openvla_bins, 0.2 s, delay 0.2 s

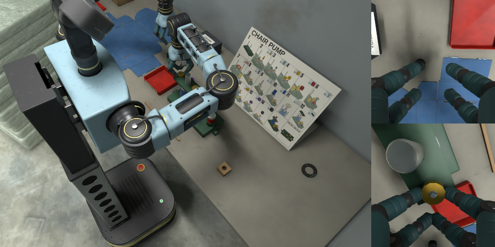R -23 -216 1156, 0 56 83, -97 19 -13, 19, tips 18 -17 130, 19 18 131, -19 3 129, -19 -7 129. L -80 -380 1260, 0 55 83, -76 54 -36, 28, tips 18 22 131, 19 -22 131, -19 -23 131, -19 22 131. Base. Camera 999, 0 -55 -83

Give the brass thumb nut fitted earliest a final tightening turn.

128 128 128 129 131 133 10 128 128 128 128 128 128 128 128 128 128 128 128 128 128 128 128 128 128 64 128 128 128 128 128 128 128 128 128 128 128 128 128 128 128
